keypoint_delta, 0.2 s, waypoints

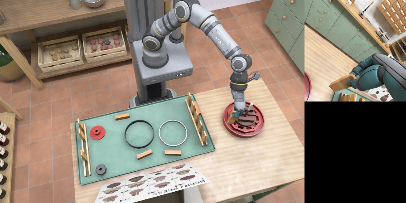R 302 898 481, -2 100 -2, -4 -2 -100, 3, tips 13 33 105, 18 49 105, 4 49 105. Base. Camera 1128, -5 85 52, 100 5 0

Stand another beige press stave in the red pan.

R570513508499499495505499504t500512496i500494499m500494498 B500500500
